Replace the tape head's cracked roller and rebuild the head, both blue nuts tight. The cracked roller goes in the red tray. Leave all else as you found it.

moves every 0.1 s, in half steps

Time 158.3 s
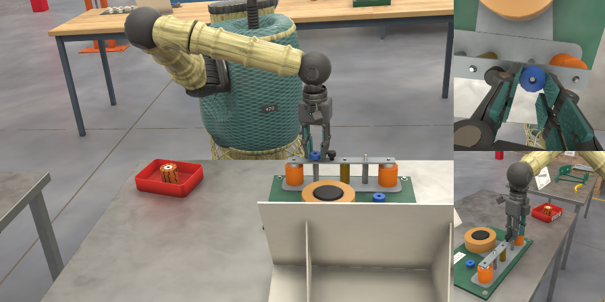C526 R546662570501600500406501535030e436579612

R490498504500438502505e484526486
R488498502500414502500e476538480
R486498500502398502500e476542480
R486498498502392502500e478542480
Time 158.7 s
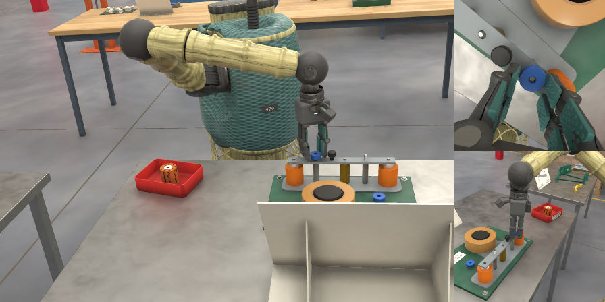C526 R544662570501600500405501470036e432585609

R488500496500394502500e480542482
R492502492500394500500e482540482
R492502490502394500500e486540482
R494500490502396500500e490538484
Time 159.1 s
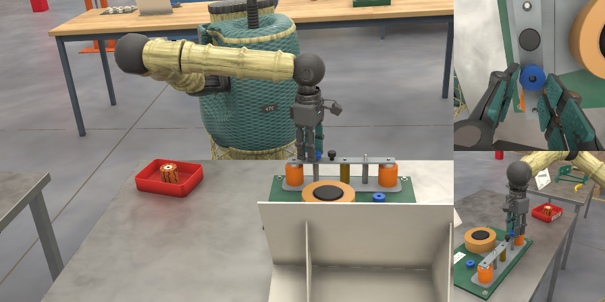C526 R542662568500600500455501411035e428594605

R498500490500396500500e492538484
R498500488500396500500e496532486
R502500488500396500500e500532486
R504500490500396500500e502532486
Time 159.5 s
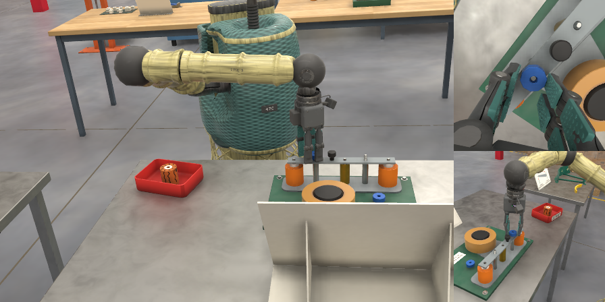C526 R541662566500600500531500405035e427602602

R506500490500396500500e504532486
R508500490500396500500e506530486
R510500492500396500500e508528486
R512500494500396500500e510524488
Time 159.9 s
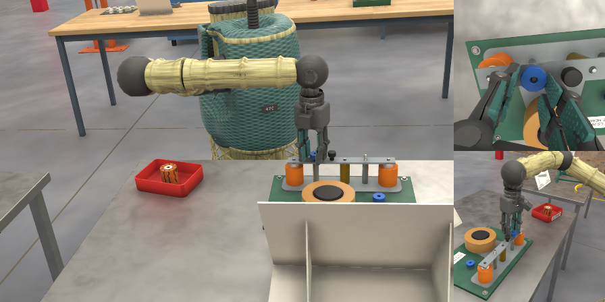C526 R543662564500600500589500454035e428608599

R512500496500402500500e512526488
R510500498500430500500
R504500500500464500487
R498500502500512500500
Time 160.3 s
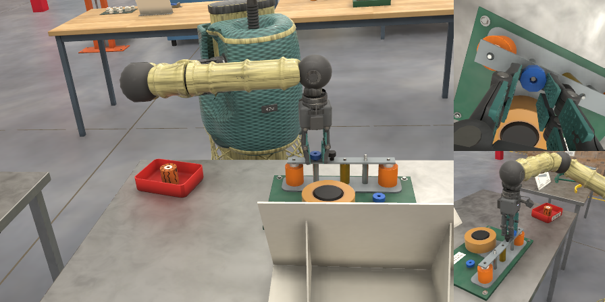C526 R545662563500600500600500493031e429612597

R494500504500554500500e494488506
R490500506500582500500
R488500508500598500500e488480510
R488500510500606500500e488476512
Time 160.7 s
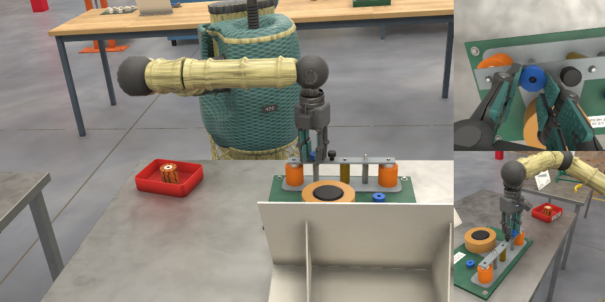C526 R543662564500600500577500436031e428608599

R490500512500606500500e492470514
R492500512500606500500e494470514
R494500514500606502500e496470514
R496500514500606502500e500466514
